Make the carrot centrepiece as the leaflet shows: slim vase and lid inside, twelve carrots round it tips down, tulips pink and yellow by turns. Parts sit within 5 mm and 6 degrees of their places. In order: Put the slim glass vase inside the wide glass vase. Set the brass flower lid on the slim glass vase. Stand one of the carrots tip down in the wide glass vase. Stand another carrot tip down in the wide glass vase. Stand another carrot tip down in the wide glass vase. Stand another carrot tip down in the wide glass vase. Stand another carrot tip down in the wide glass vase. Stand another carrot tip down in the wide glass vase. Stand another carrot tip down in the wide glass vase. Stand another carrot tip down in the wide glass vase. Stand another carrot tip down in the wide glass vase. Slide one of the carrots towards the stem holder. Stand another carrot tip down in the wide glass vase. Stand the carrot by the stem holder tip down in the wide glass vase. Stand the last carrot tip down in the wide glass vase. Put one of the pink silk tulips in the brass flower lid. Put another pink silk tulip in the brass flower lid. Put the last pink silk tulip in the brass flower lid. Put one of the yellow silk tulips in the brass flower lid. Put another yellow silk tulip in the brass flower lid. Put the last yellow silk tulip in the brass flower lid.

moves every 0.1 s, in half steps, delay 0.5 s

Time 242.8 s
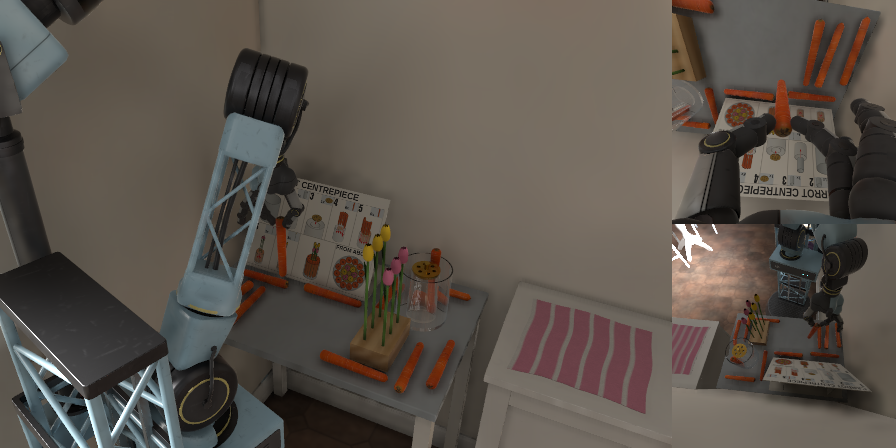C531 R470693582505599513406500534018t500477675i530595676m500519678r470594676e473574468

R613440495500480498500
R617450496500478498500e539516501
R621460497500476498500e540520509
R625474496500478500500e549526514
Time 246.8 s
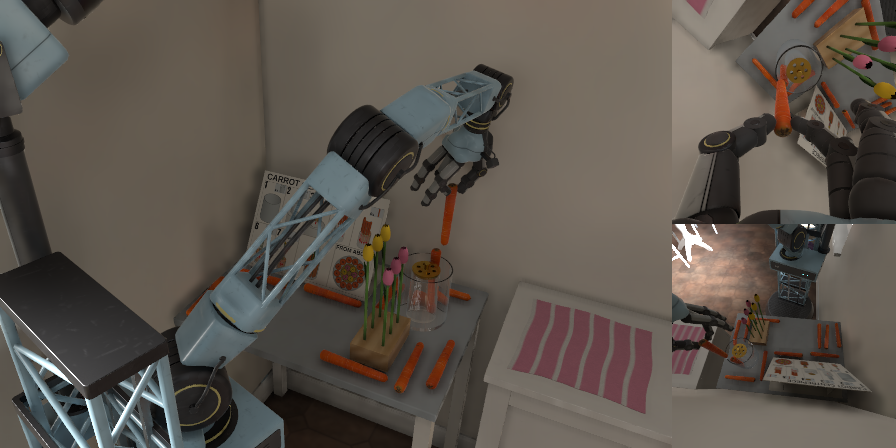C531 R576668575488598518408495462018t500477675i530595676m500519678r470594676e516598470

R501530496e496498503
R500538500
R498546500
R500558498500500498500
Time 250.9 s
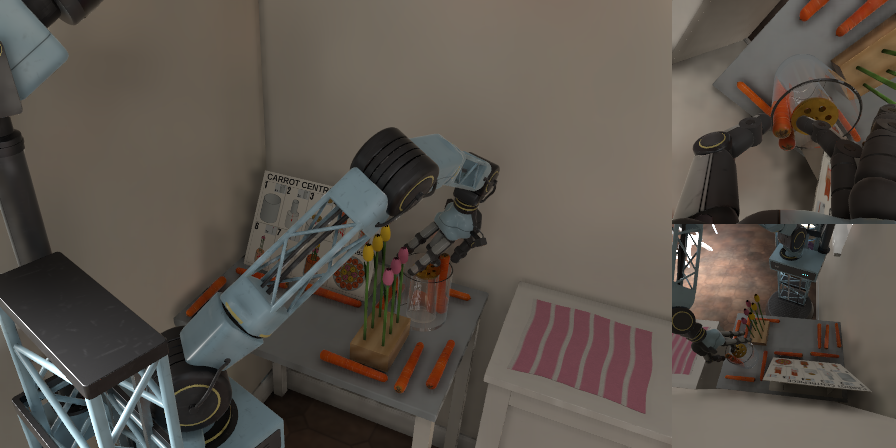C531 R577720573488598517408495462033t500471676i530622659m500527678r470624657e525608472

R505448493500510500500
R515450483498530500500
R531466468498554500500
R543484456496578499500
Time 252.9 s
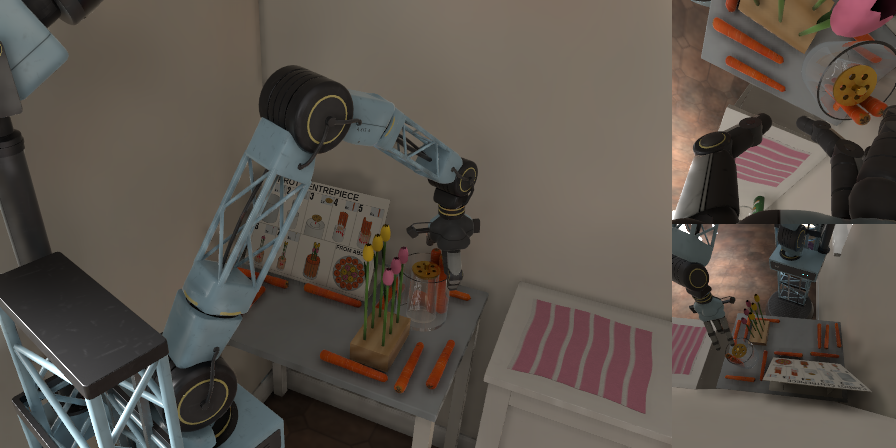C531 R569708536510599503515496599033t500471676i530625657m500527678r470625657e485579471

R450500436503598506500
R450502436505598505500
R452522437505596503500
R455554439503590504500
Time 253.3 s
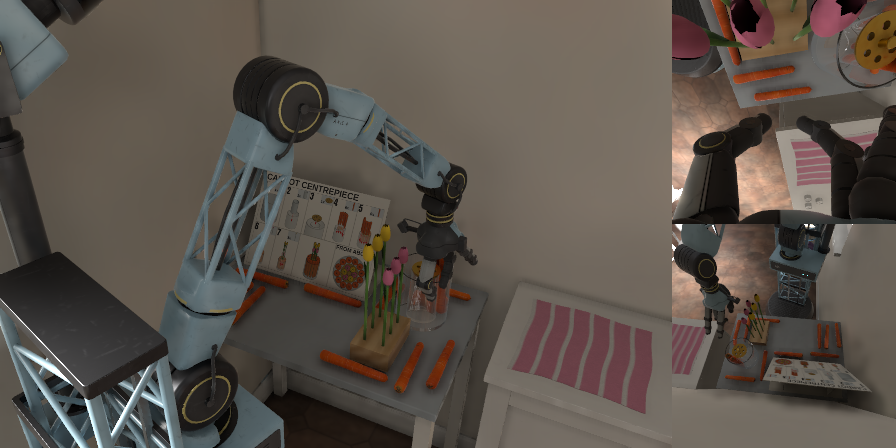C531 R561708525507600498567497574033t500471676i530625657m500527678r470625657e478576469

R463590454503572504500
R479616471502544502500
R492630487500520502500
R497628496
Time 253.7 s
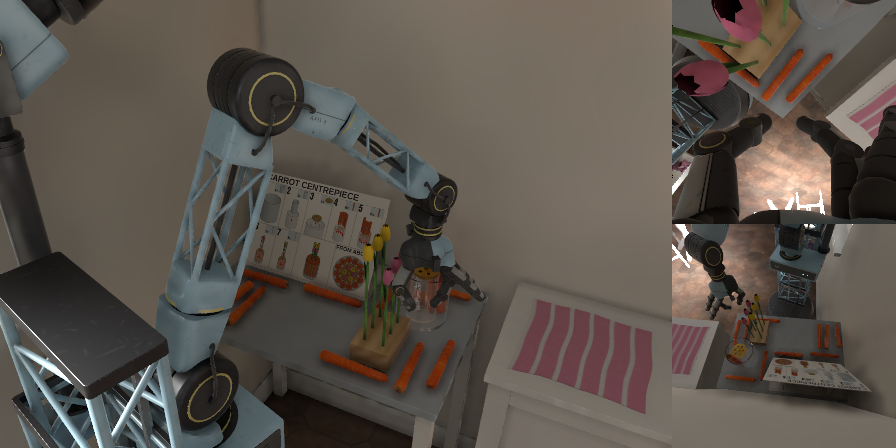C531 R550709511503600498599498512033t500471676i530625657m500527678r470625657e469571463

R498606498
R500572498
R500540500
R500516500
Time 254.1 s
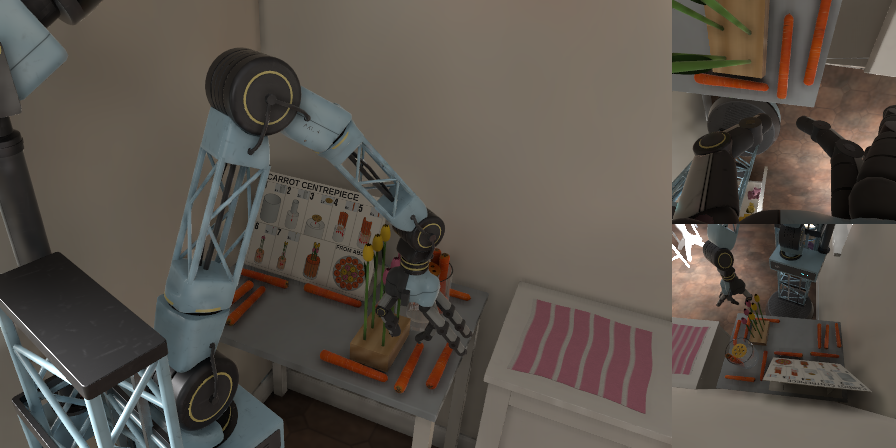C531 R543725501500600500592500460033t500471676i530625657m500527678r470625657e471572466

hold
hold
R503516506
R508534509500498500500
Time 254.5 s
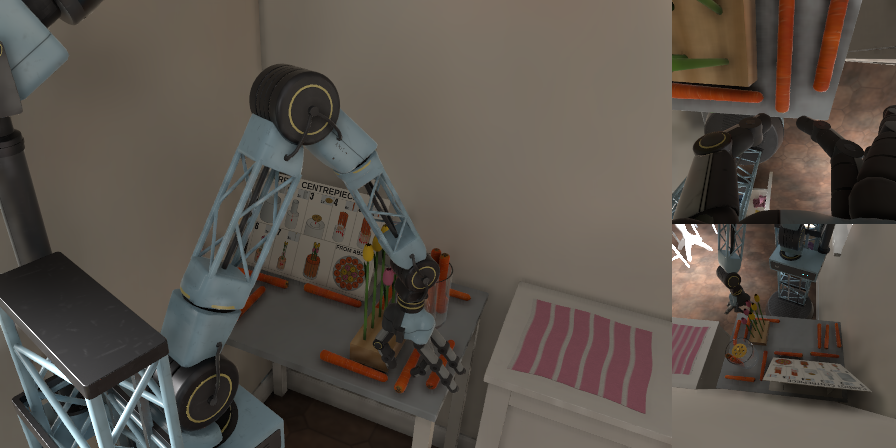C531 R543748501499600499591501458033t500471676i530625657m500527678r470625657e485581477

R507542507
R506534501502496498500
R505526493
R505522491500496500500
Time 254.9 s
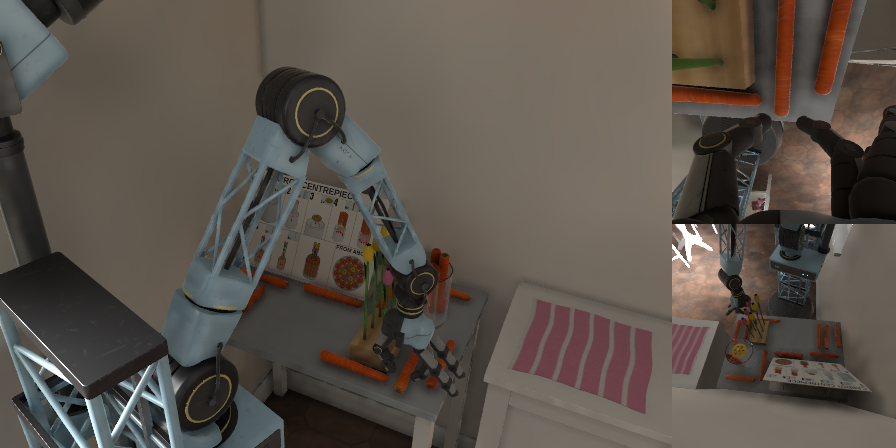C531 R543750500500600500591500458033t500471676i530625657m500527678r470625657e486582478

R503522495
R504520497500496500500
R504512499
hold
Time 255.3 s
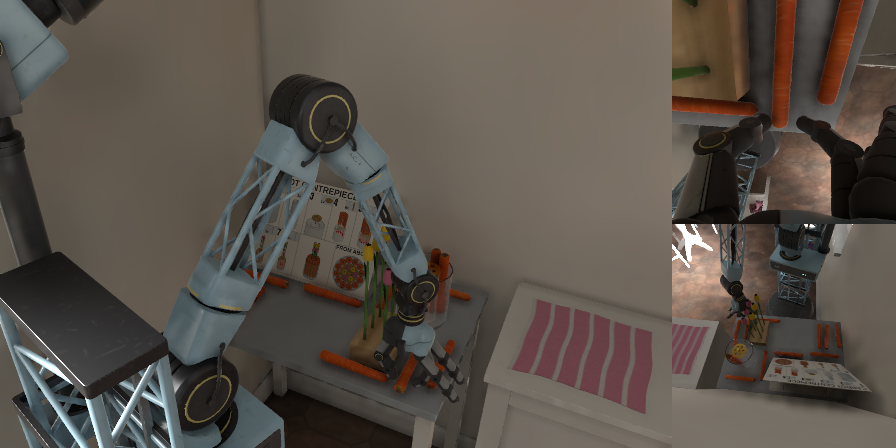C531 R544757502500600500592500460033t500471676i530625657m500527678r470625657e492586481

hold
Rt500501500m500498500
R500500502t500505500m500495500
R498500502500498500500
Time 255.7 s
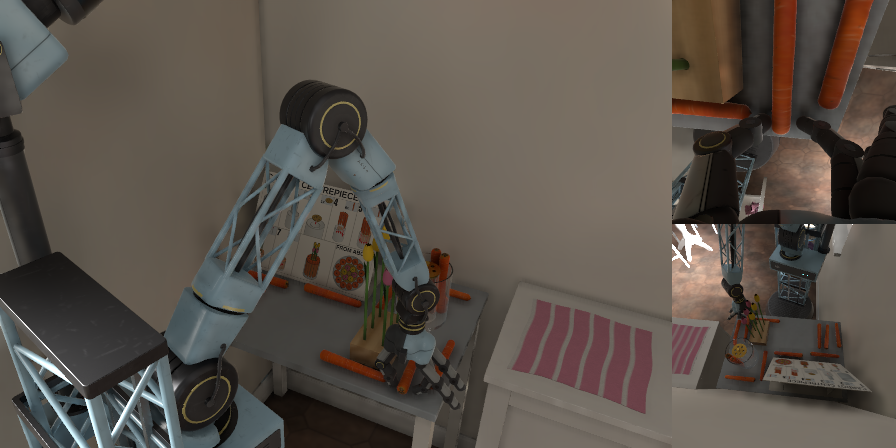C531 R545762501500600500593500462033t500471676i530625657m500527678r470625657e496589482

Rm500495500
R500500500t500505500m500495500
Rt500501500m500498500
Rt500503499i500498502m500494498r500498502
Rt500506498i500493506m500490496r500493506
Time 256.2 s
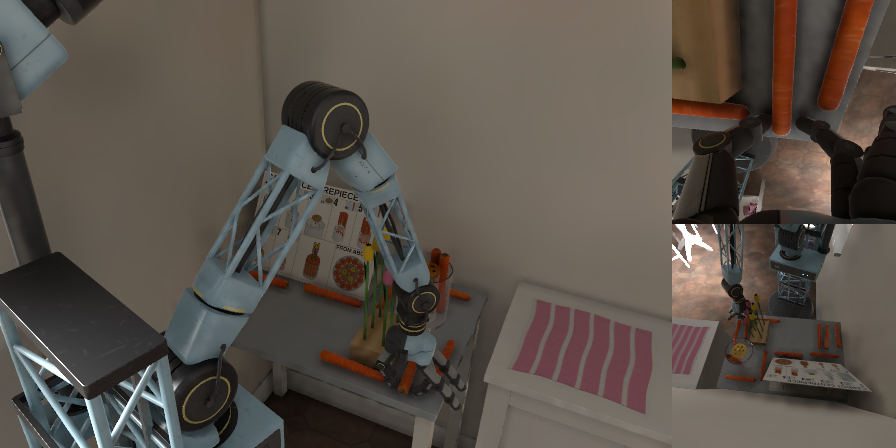C531 R545762501500600500593500463031t500472676i530625657m500526678r470625657e496589482

Rt500508497m500487495
Ri500493506m500489496r500492506
Rt500509497i500492506m500488496r500492506
Ri500492506r500492506
Ri500492506r500492505
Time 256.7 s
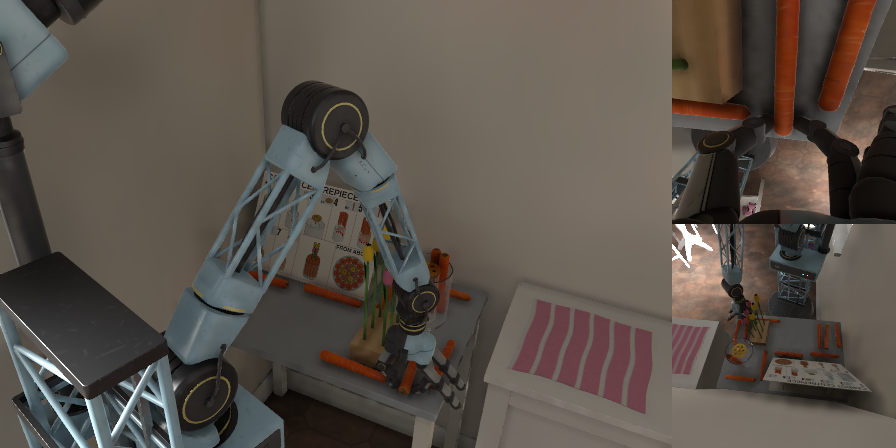C531 R545762501500600500593500463023t500475676i530624658m500521678r470624658e496589482

Ri500492505r500492505
Rr500492505
Rt500508498i500498501m500489497r500492505e494502511
Ri500496502r500493504e489502518
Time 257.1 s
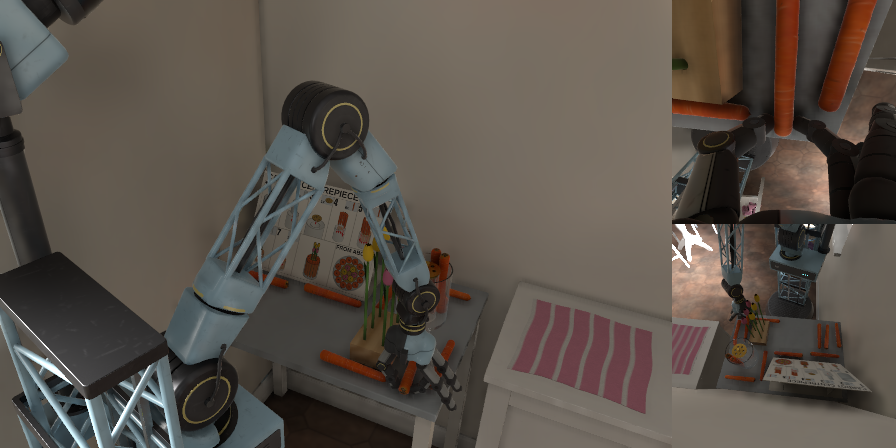C531 R545762501500600500593500463022t500476676i530613667m500520678r470613667e496589482

Ri500495503e487504519
Rt500507498e488502514
R500486500506500497500i500496502m500489496r500498501
R500470500509500494500
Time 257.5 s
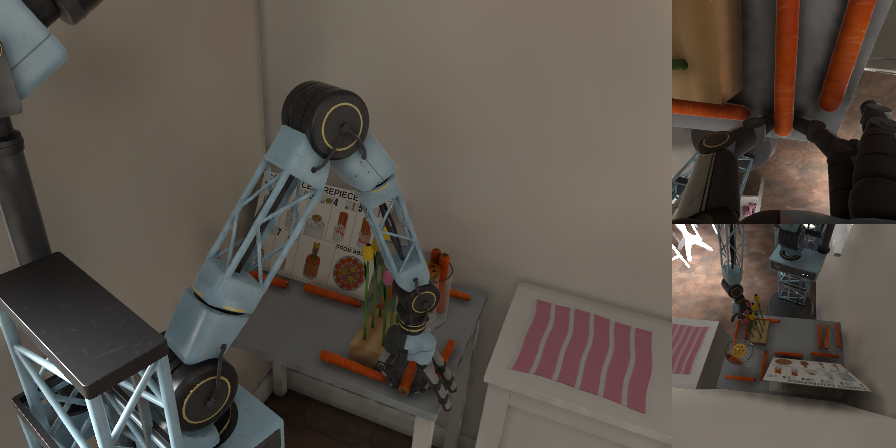C531 R545762501500600500593500463022t500476676i530605672m500521678r470605672e496589482

R499458496513500494500
R498456498513500496500i500498500m500490497r500499500
R502454500515500495500
R502454502515500495500i500497501r500499500
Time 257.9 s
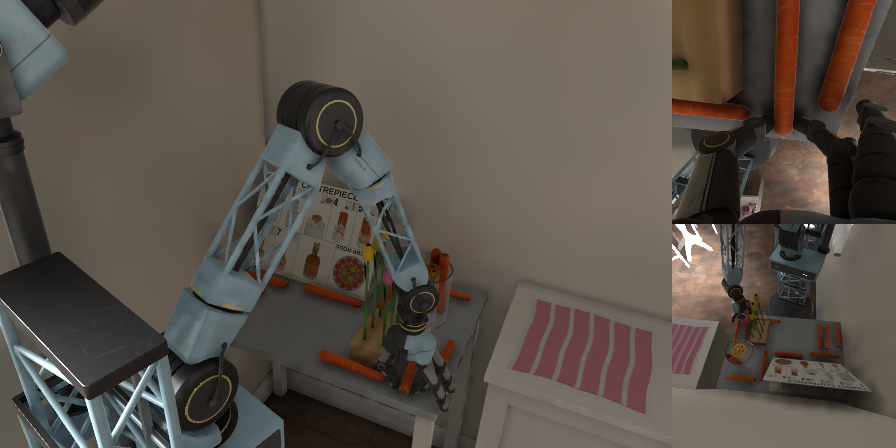C531 R545761501500600501593500463022t500476676i530601674m500521678r470599675e494589484

R500454500515500495500i500497501r500497501
R500454502515500493500
R500454502517500493500
R503456504517500495500
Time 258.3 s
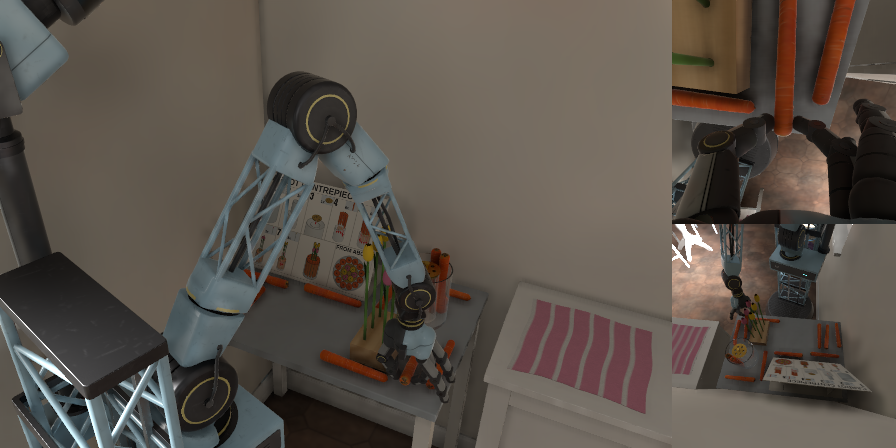C531 R545753501504599509593500463021t500476676i530598675m500520678r470597676e491584476

R503456504517500495500
R501454506517500495500e474480456
R501448508508500499500e460480481
R503442508494500503500e451482498
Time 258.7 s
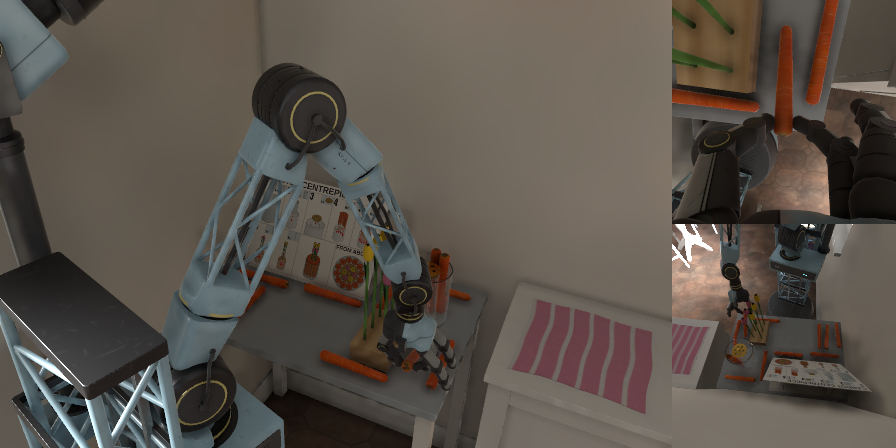C531 R545742502509597522593499463021t500476676i530594676m500520678r470595676e485576460

R503438508487500506500e449486501
R503436504481500507500e456488504
R503434504475500510500e463490509
R503432506473500511500t500507498m500490497
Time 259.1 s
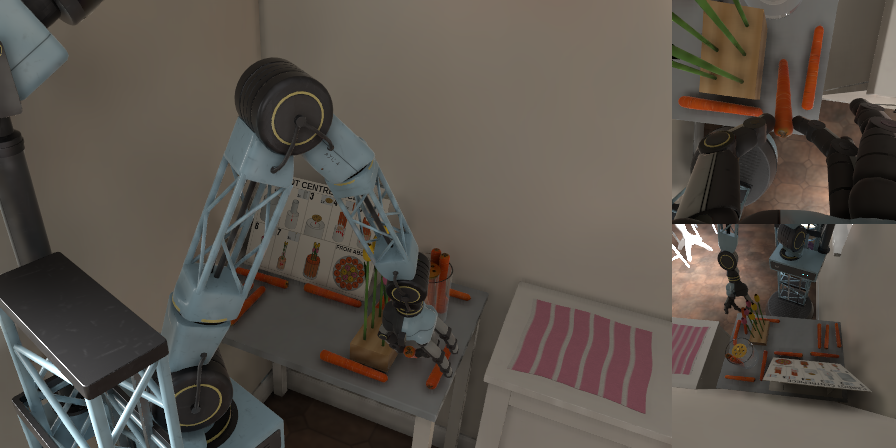C531 R546734503512594531593500463020t500477676i530594676m500520678r470594676e481573452

R508420513470498511500
R516404524466496512500
R531404547469492509500
R545416569479488508500
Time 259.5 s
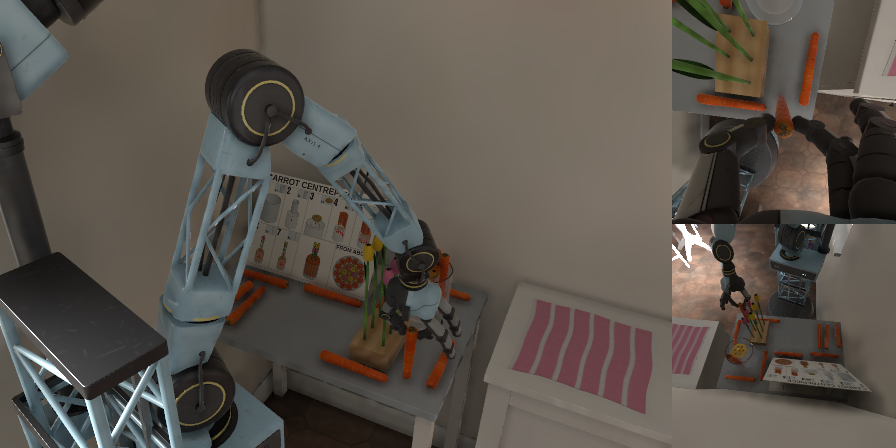C531 R546719504507598519593500463019t500477676i530594676m500519678r470594676e469569452

R554430588489482504500
R560438597494480503500
R562440599498480500500
R562442599500480500500
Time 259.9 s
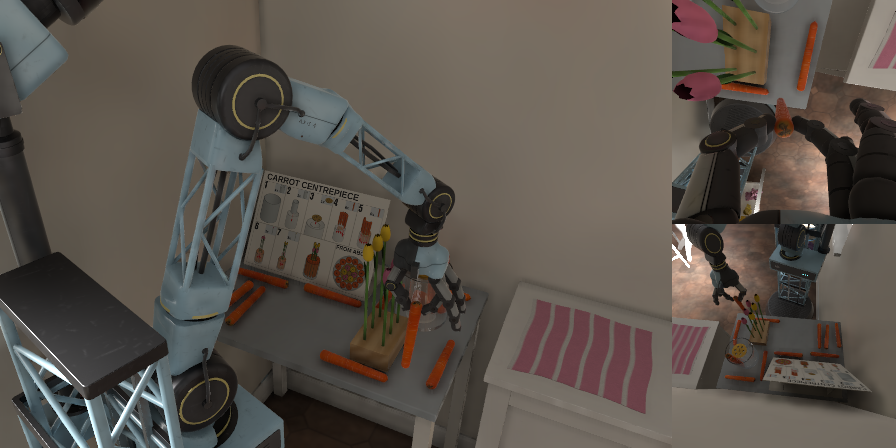C531 R548703507500600501594500465018t500478676i530594676m500519678r470594676e467569454

R562444599500480500500
R562444599500480500500
R562444599500480500500
R562444599500480498500
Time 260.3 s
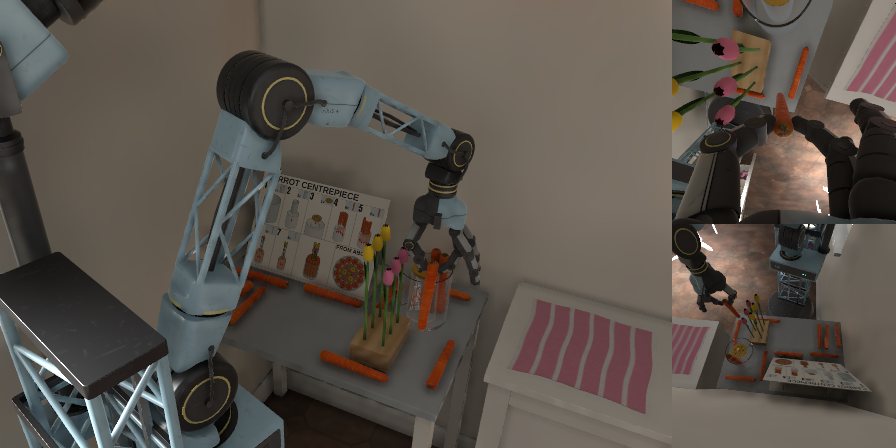C531 R559688525498600494597500477018t500478676i530594676m500519678r470594676e474573464

R560452597502480498500
R557464592502480500500
R548482575500482500500
R534508553500484500500
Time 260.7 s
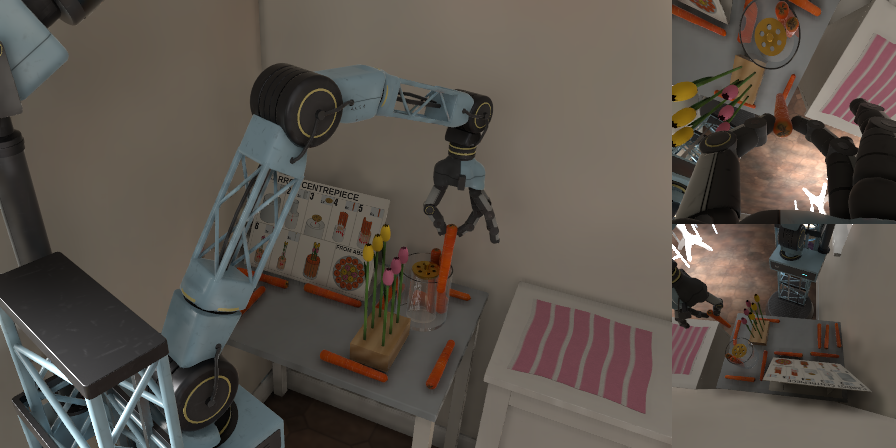C531 R573675548499600493600501493018t500478676i530594676m500519678r470594676e488583479

R518520531502488500500
hold
R502502502
R500500500500500498500
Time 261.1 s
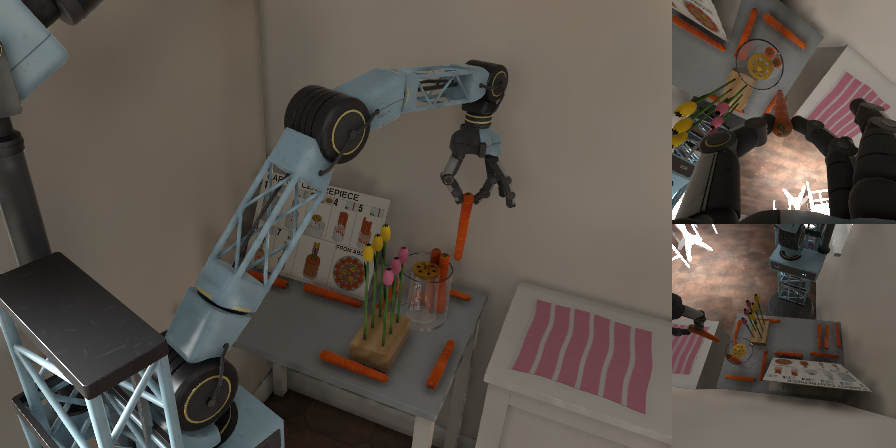C531 R584666565500600493600500506018t500478676i530594676m500519678r470594676e497594489

R500500500
hold
R498498498506500499500t500510496i500502499m500486494r500502499
R492500499513500496500t500513495m500481492
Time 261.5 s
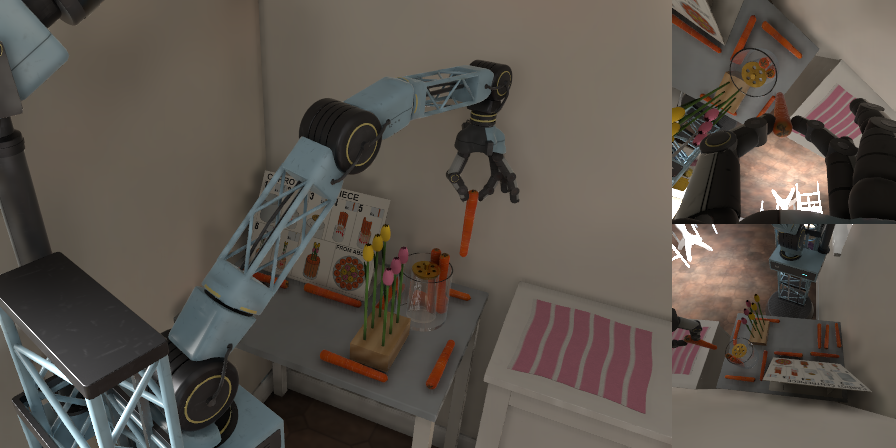C531 R587669570500600494599501512018t500478676i530594676m500519678r470594676e503602495

R486498498521500492500i500501500r500501500
R484496499523500492500t500513495m500481492
R487498498517500493500i500499501r500499501
R494500499
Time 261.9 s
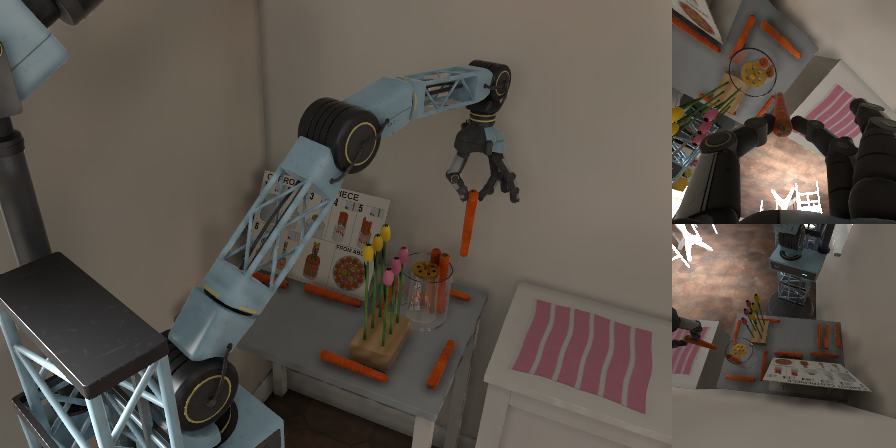C531 R587669571501600495599499512017t500478675i530595676m500519678r470595676e502601494

hold
hold
hold
R486500498500500502500
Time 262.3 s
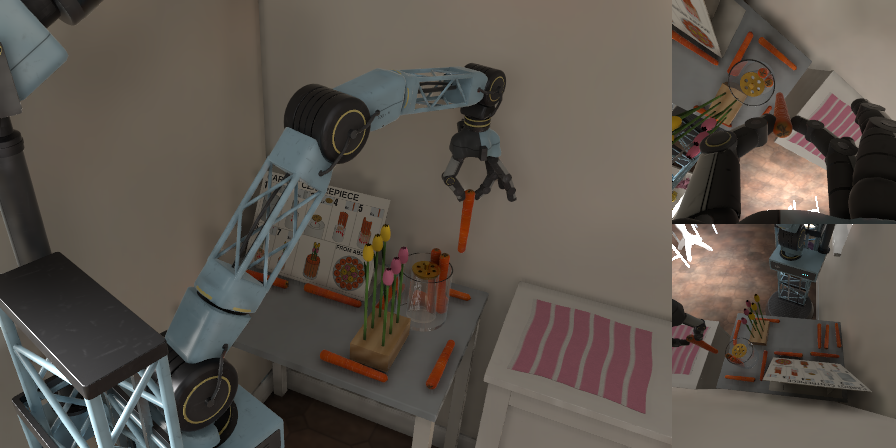C531 R585669570506599508599493512016t500479675i530596676m500518678r470596676e496591486

R469504497498500502500
R461506497496500503500
R465508498496500503500
R477516498496500503500
R491524497
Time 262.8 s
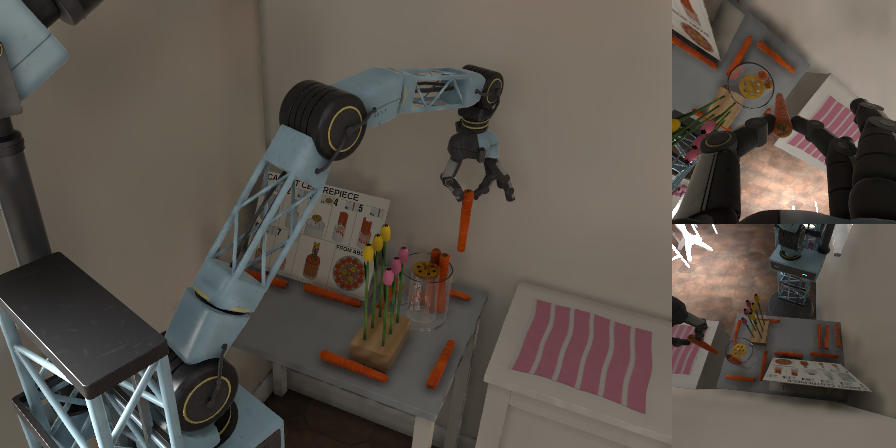C531 R584669571507599509599492512016t500479675i530595676m500518678r470595677e495591486

R498532500
R502536502
R500542500
R500552500
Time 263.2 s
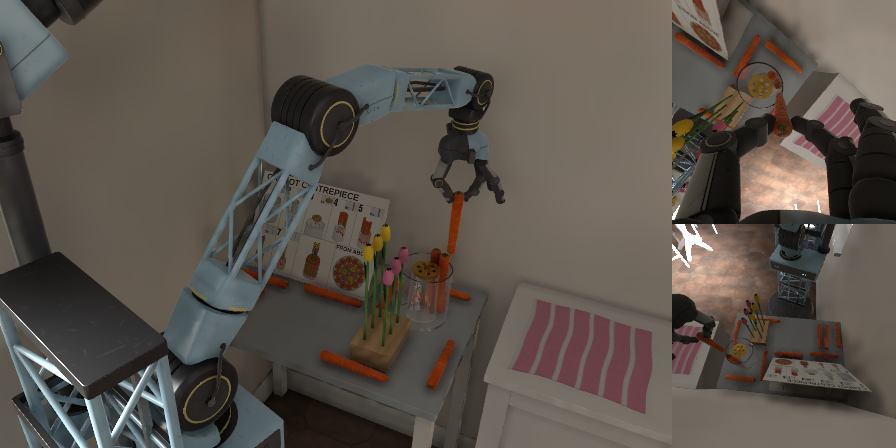C531 R578671570505600507599494512016t500479675i530595676m500518678r470595677e492588484

R500564500
R500574500e515510503
R500582500
R500586500
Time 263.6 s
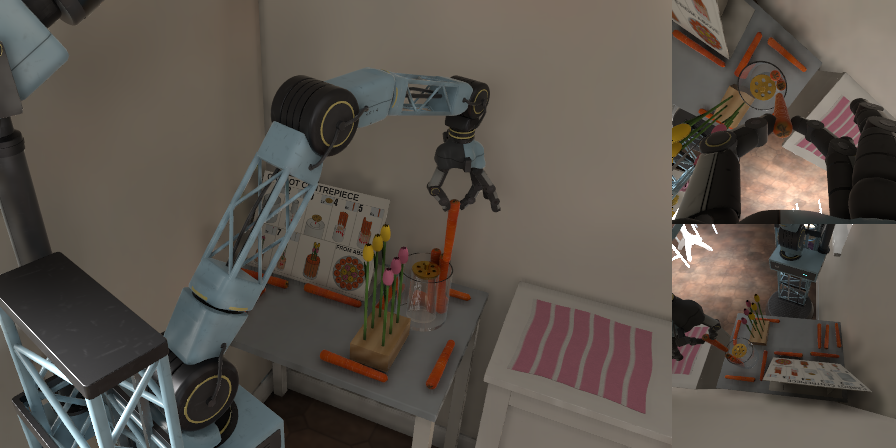C531 R576677570504600506599495512016t500479675i530595676m500518678r470595677e492589485

R498586500
R498586500
R500580500
R500570500
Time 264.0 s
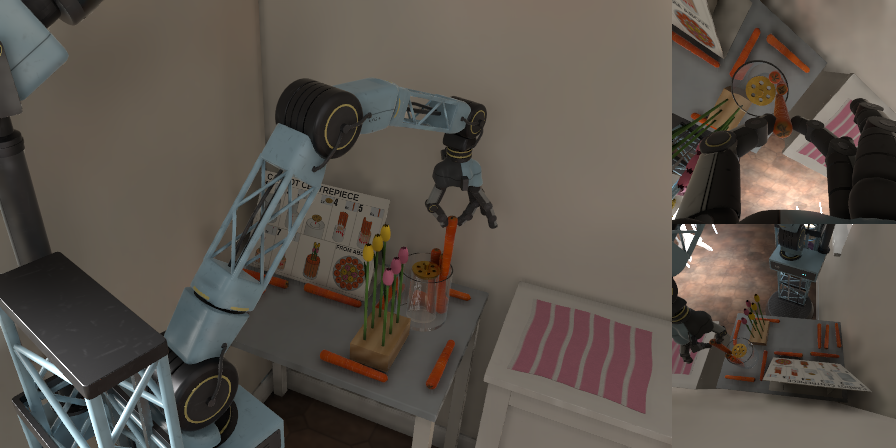C531 R576690570504600506599495512016t500479675i530595676m500518678r470595677e494591487

R500550500
R500530498
R500516498
R500512500
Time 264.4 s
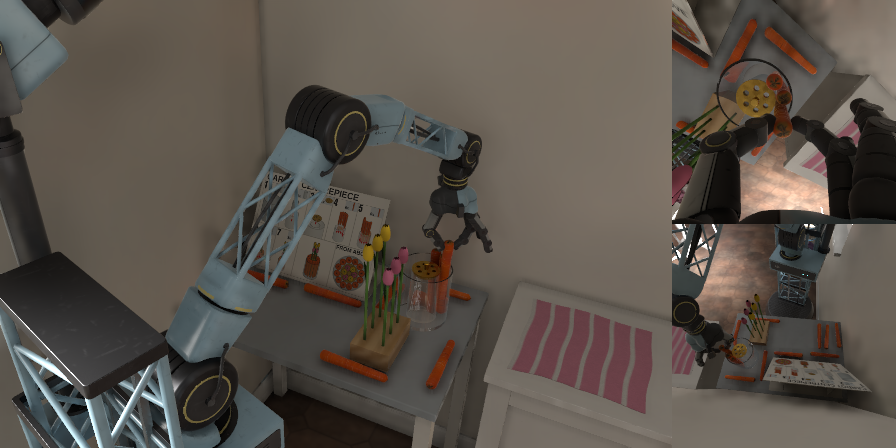C531 R576711570504600506599495512016t500479675i530595676m500518678r470595677e499596491

R500508500
hold
R500504500
hold
